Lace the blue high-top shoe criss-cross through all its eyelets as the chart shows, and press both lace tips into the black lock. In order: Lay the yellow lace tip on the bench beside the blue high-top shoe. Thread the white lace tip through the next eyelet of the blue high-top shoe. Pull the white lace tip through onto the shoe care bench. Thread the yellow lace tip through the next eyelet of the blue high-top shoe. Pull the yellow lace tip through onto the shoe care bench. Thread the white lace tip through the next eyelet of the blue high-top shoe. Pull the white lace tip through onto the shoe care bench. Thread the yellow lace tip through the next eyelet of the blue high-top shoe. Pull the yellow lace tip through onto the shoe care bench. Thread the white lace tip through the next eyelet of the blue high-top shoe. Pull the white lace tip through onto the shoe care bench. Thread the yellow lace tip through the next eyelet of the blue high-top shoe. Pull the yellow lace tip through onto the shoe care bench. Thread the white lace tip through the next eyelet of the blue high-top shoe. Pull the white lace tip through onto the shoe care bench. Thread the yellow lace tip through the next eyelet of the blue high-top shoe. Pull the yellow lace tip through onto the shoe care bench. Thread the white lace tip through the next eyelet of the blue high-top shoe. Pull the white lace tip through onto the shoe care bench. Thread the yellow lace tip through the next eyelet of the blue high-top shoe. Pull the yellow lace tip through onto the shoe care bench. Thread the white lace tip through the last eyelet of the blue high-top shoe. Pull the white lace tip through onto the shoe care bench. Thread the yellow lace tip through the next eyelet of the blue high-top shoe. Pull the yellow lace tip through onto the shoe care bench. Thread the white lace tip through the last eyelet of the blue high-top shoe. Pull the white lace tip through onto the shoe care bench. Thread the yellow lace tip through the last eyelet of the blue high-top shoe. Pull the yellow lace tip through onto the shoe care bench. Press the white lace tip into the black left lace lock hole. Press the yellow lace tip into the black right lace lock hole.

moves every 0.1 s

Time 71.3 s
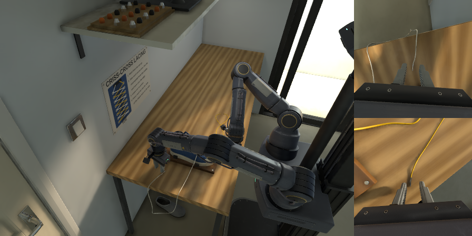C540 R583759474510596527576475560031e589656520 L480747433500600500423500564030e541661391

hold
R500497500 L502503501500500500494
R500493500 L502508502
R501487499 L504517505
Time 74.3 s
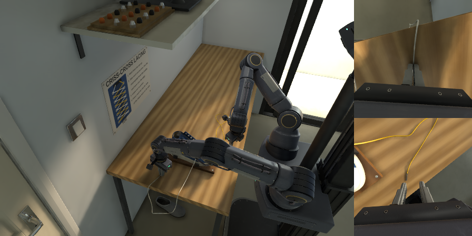C540 R583741474510596527576475560031e599643521 L482764437500600500423500564003e539669395

R498499501500498500500 L501494499
R495498503499496500500 L502487499
R490497507497492500500 L505477500500499501500e503486494
R486497510496488500500 L510469501501498502500
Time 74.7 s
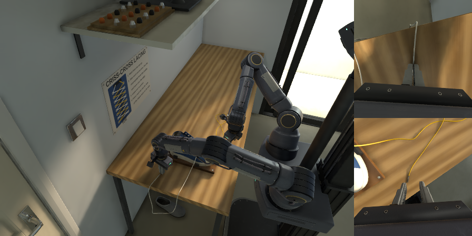C540 R580741476508597525571477567031e601643522 L484758437499600500422499563003e540666394

R482497512495485500500 L519464501502496503500
R479496514494483500500 L529462501503495505500
R478496515493483500500e514508517 L539466502504493507500
R477495514493482500500e512510517 L545470502505492508500
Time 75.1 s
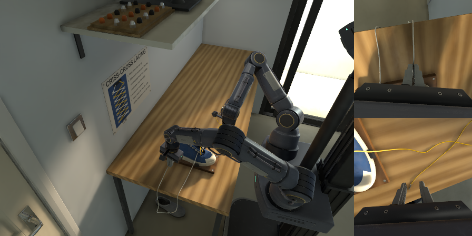C540 R571739482504598517553483583031e607645528 L496744438490599504418489556003e548647388

R478496514494482500500 L546473502505491508500
R478496514494482500500 L547474502505491508500
R478496514493482500500 L548473502505491509500
R479496513494482500500 L546474502505492508500
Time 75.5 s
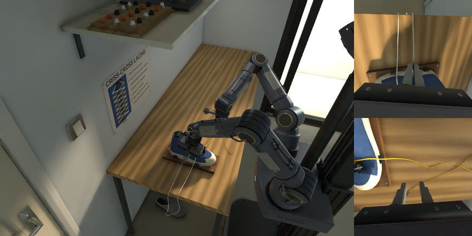C540 R562738488501600508530492595031e612648534 L515733439477597510414475544003e563628385

R478496513494482500500e504515512 L544476505505492508500
R480495512495482501512e504515511 L539481509504493507500
R483497509496483504500 L530490517502494505500
R486497506497483507500 L521497524501496503500
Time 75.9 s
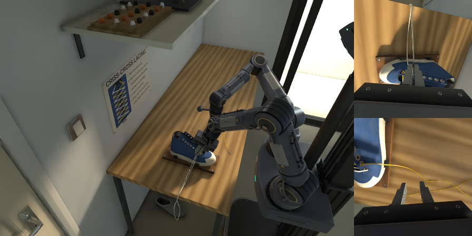C540 R554737493496600501506499600039e614654538 L529726444467594512413465535003e579618387

R489498502498484509500 L514505530e500504525
R492498499498485511500 L509510534
R494499496498486513500 L504511530501500500500
R494499496499486513500e515506509 L503508523
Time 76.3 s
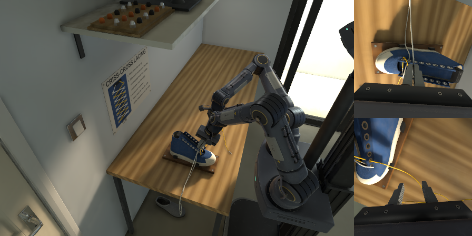C540 R550736493481598496484501599043e619655541 L532730457467594512413465534003e578621398

R495499496499486513500 L502504513
R494499496499486513500 L502503507
R494498496499485513500
R494498496499485513500
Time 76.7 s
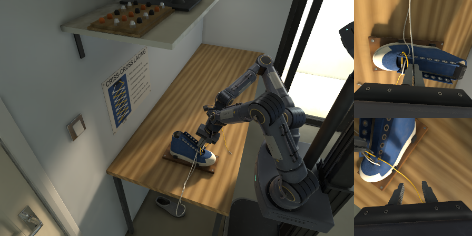C540 R547736492465593489464497593043e625657545 L533732460467593512413464534003e578623401

R495498496499486513500 L500499499
R495498495499486513500e516515511
R495498495499485513500
R495498496498485513500
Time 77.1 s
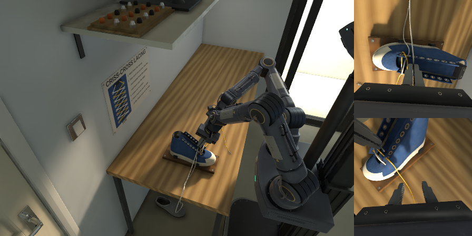C540 R545735490452585479446490584043e632663549 L532731460467593513413464534003e578623401

R495497496498486513500
R496497495499486513500
R496497495499486513500
R496498495499486513500
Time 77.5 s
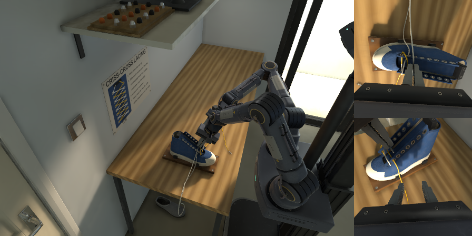C540 R543735489443575467433481572043e638670552 L532731460467593513413464534003e578623401

R496498495499486513500
R496497495499485513500
R496497495499485513500
R497497495499486513500
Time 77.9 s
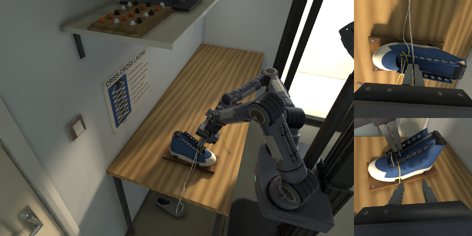C540 R541734487438564453424469557043e643682555 L532731460467593513413464534003e578623401

R497498495498486513500e511548503
R497497495498485513500e509554500
R497497494499485513500e506553497
R498497494500486513500
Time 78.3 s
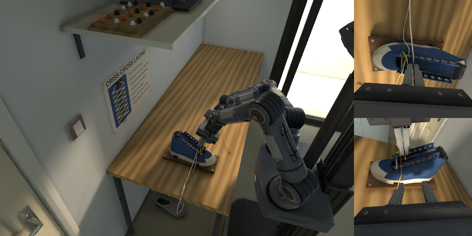C540 R540733486439551439421455542043e646702555 L532732460467593512413464534003e578623401

R498500493499487512500
R497501492499488510500
R496504489500491508500
R496506487500494505500
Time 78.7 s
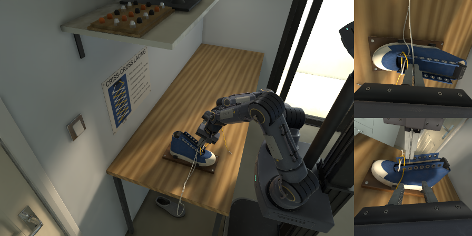C540 R538734482442543430422445531043e645717552 L532732460467593512413464534003e578623401

R497507488500497503500
R498505491
hold
R500500498
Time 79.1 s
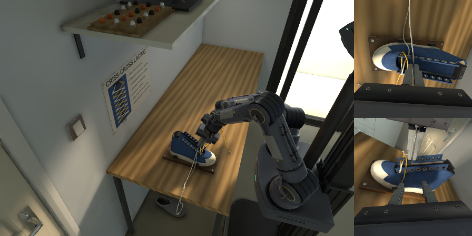C540 R537736480443541429423444529043e643720551 L532731460467593512413464534003e578623401

hold
hold
hold
hold
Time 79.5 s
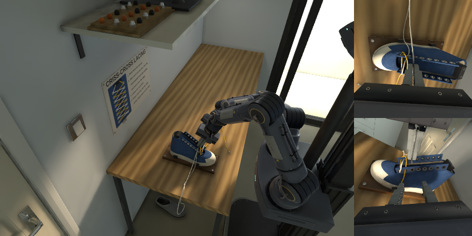C540 R537736480443541429423444529043e643720551 L532731460467593512413464534003e578623401

hold
hold
hold
hold
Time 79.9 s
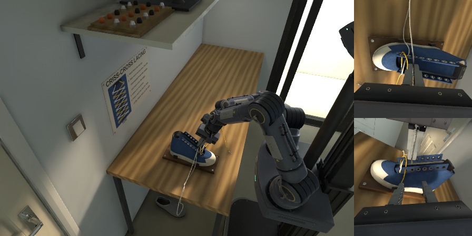C540 R537736480443541429423444529043e643720551 L532732460467593512413464534003e578623401

hold
hold
hold
hold
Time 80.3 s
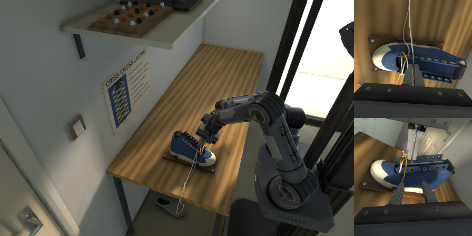C540 R537736480443541429423444529043e643720551 L532732460467593512413464534003e578623401

hold
hold
hold
hold
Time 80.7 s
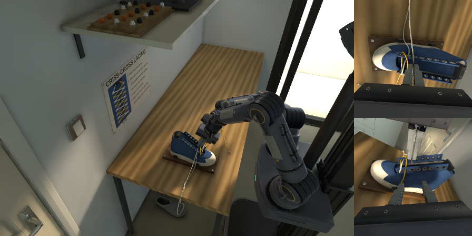C540 R537736480443541429423444529043e643720551 L532731460467593512413464534003e578623401

hold
hold
hold
hold
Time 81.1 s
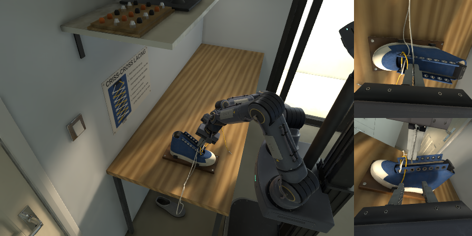C540 R537736480443541429423444529043e643720551 L532732460467593512413464534003e578623401

hold
hold
hold
hold
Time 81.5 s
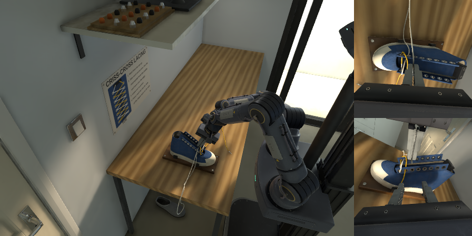C540 R537736480443541429423444529043e643720551 L532731460467593512413464534003e578623401

hold
hold
hold
hold
R501499499500500500494 L500501499
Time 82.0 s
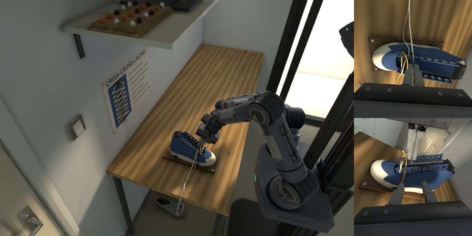C540 R537736480443541429423444529043e643720551 L532732460467593512413464534003e578623401

L499502499
L498504499
L497505499
L496507499
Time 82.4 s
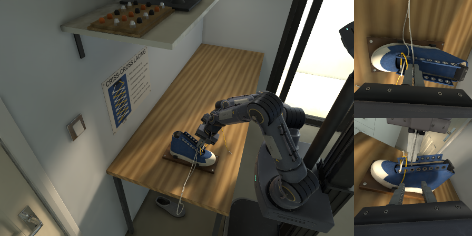C540 R537736480443541429423444530037e643720551 L531733460467594512413465534003e577624402

R501499498500500500494 L496507498
L496506498
R500500498500500500494 L496504498
R499499495 L499501499
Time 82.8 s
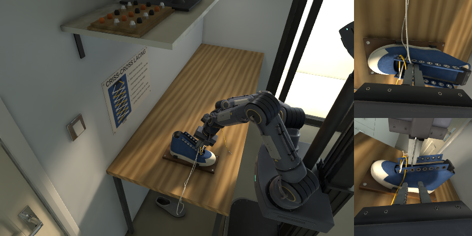C540 R537736480443541429423444530025e643720551 L530736460467594512413465534003e576625404

R498499490500500500494
R496499484 L501499500
R494499481500500500495 L501499502
R494498482e485498499 L503499504
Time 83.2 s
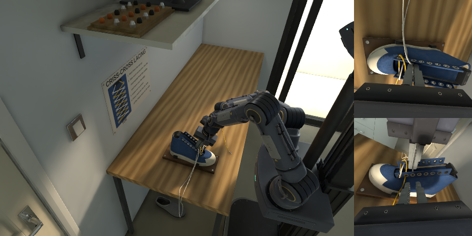C540 R535736475443541429422444530014e638718551 L530736460467593512413464534003e576625404

R495499485 L504499506
R497499489 L505499509
R499499493 L505499511
R500499497 L506499512
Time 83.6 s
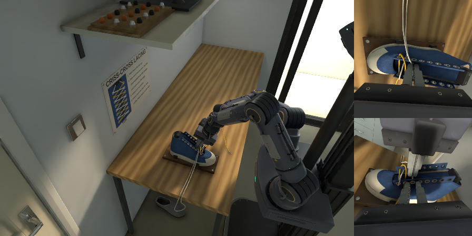C540 R533736470443541429422444529014e634717551 L530736461466594510412465533003e576626406

L506498512
hold
R502499500500501500495 L506496509
hold
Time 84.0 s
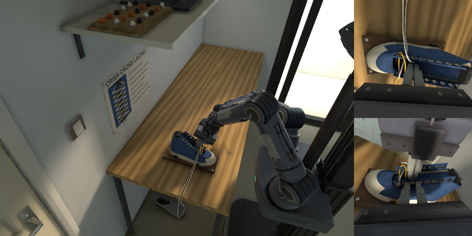C540 R533736470443541429422444530014e634717551 L530737462466594510412465533003e576626407

hold
hold
R501500500500500500497
hold
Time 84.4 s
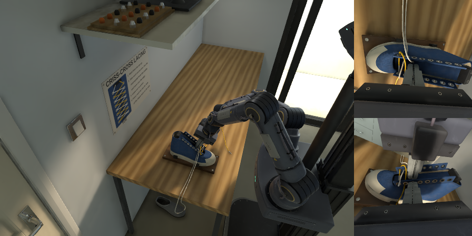C540 R533736470443541429423444530000e635717551 L530737462466594510412465533003e576626407

hold
hold
R501499500
hold
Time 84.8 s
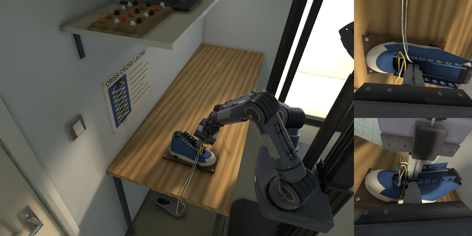C540 R533736470443541429423444530000e635717551 L530737462466594510412465533003e576626407

hold
hold
hold
hold
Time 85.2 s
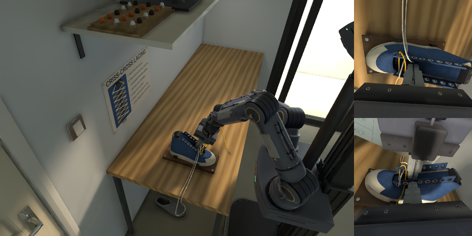C540 R533736470443541429423444530000e635717551 L530737462466594510412465533003e576626407

hold
hold
hold
hold
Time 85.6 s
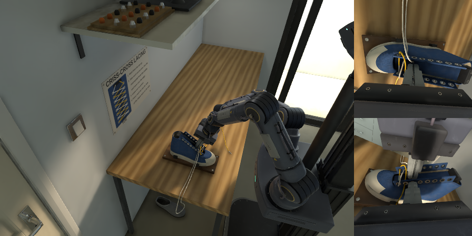C540 R533736470443541429423444530000e635717551 L530737462466594510412465533003e576626407

hold
hold
hold
hold
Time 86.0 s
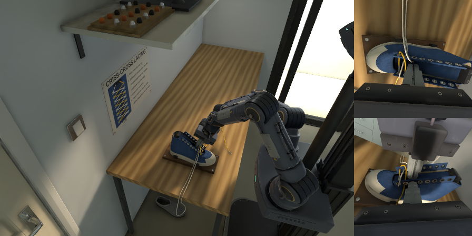C540 R533736470443541429423444530000e635717551 L530737462466594510412465533003e576626407

hold
hold
hold
hold
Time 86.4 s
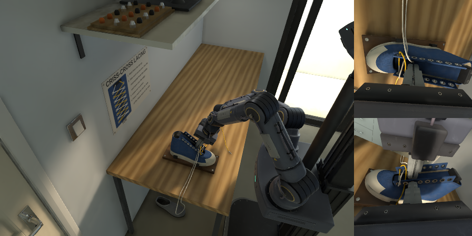C540 R533736470443541429423444530000e635717551 L530737462466594510412465533003e576626407

hold
hold
R502499502500500500540 L505496506
R503499504500500500540 L504496504
